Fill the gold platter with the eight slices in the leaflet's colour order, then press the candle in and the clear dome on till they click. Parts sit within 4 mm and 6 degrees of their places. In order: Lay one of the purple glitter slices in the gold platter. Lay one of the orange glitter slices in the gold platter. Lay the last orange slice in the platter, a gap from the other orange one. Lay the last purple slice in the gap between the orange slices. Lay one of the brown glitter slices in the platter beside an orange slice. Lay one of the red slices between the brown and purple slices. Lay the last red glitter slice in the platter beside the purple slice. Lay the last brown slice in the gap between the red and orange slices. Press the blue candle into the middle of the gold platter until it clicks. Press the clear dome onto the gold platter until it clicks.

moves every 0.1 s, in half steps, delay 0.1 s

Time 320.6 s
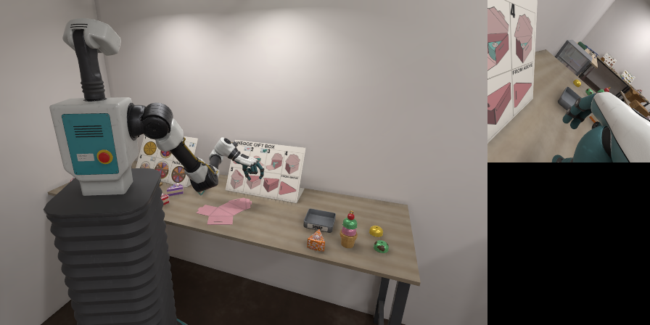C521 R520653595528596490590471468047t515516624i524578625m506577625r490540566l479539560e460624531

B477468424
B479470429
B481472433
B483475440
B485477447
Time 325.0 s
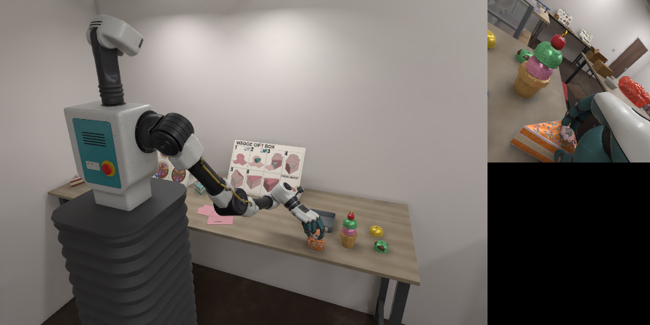C521 R569680517523595479570469435033t515523624i524571625m506572625r490540563l479539557e484624487

R498494500t502518496
R498482500m499489497r500500497l500500498
R496468500t502519495m499490497r500501497l500500498
R490450503500496500500
R481436506500490500500t502521495i498491498r500501498l500501498
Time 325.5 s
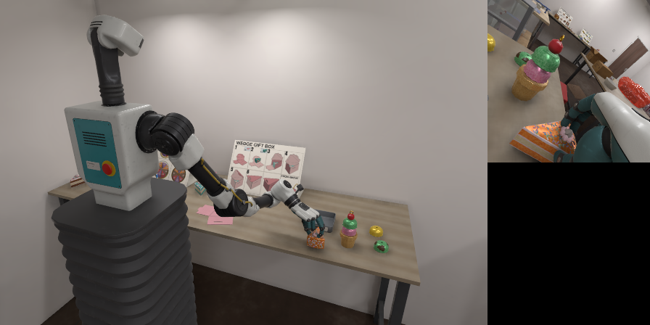C521 R568675517523595479570469436033t515522624i524570626m506570625r490541558l479540553e484625485

R471424512502474502500
R466420516504460503500
R472434516505446505500t502520495i499490497m500492497r499501499l500501499
R481454512505438507500
R489476511503432506500
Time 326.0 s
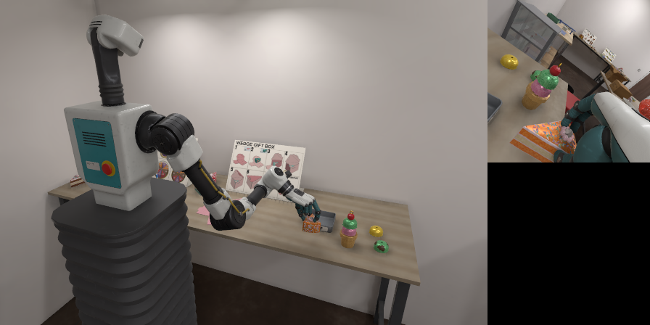C521 R562660521525596490589474463033t515523624i524570625m506571625r490542557l478542551e483629468

R490488513502430502500r500502499
R482496516502430498500
R474498519502428496500
R462498519502428496500
R452498518502430496500
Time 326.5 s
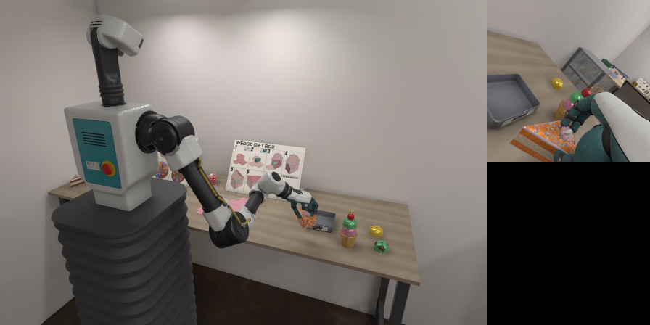C521 R558659526527596506594473520033t515523624i524570625m506571625r490543556l478542551e485626446

R442498517502430496500
R435496516502430496500
R437496512502438498500
R445494509502450500500
R465496506502470502500
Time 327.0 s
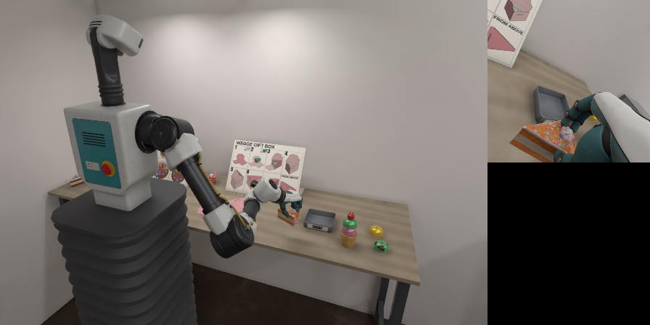C521 R544658529522595520570470565033t515523624i524570625m506571625r490543556l478542551e489617428

hold
hold
hold
hold
hold
hold
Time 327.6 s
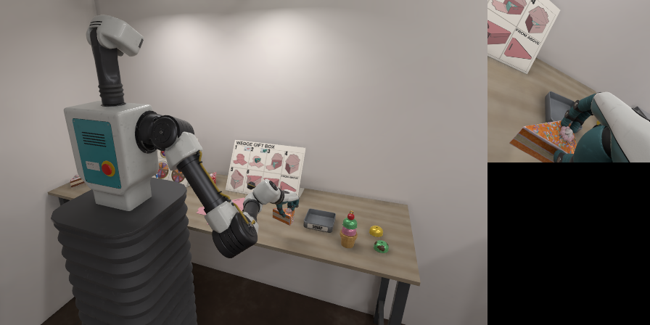C521 R542658529520595522567470568033t515523624i524570625m506571625r490543556l478542551e490615426

R500498502
R500500504
hold
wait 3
B501503503
B503510508
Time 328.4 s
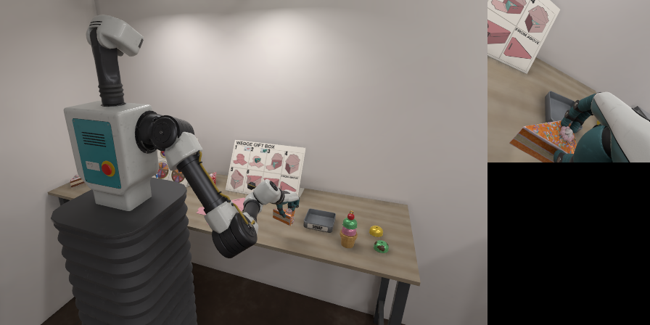C521 R542659530520595522567470568033t515523624i524570625m506571625r490543556l478542551e490616426

B505518515
B507526522
B509534529
B511541534
B513548540
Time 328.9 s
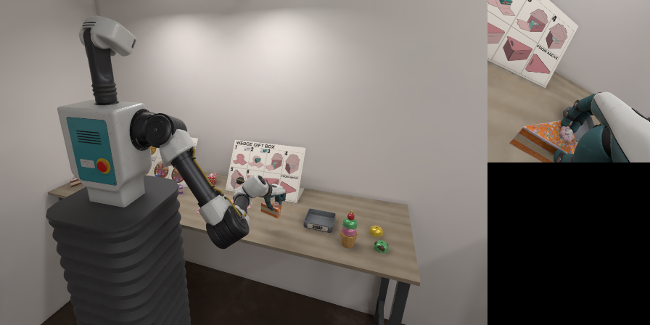C521 R527659547519595524562470573033t515523624i524570625m506571625r490543556l478542551e484616438

B514554545
Ri498489497m501492498 B515559550
B516563553
B517568557
B517571559
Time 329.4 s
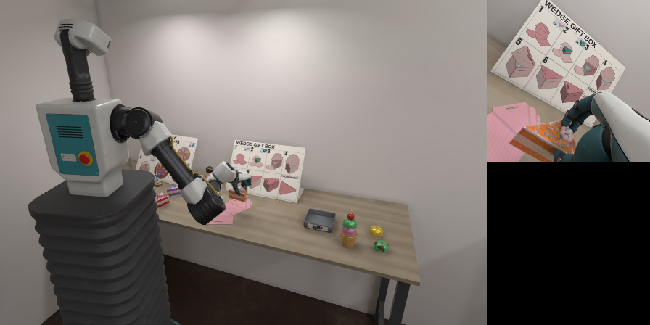C521 R483659588514595526547470583033t515522624i524570625m507571625r490543556l478542551e460616475

B517573562
B518574562
B518573561
B518574561
B516570559
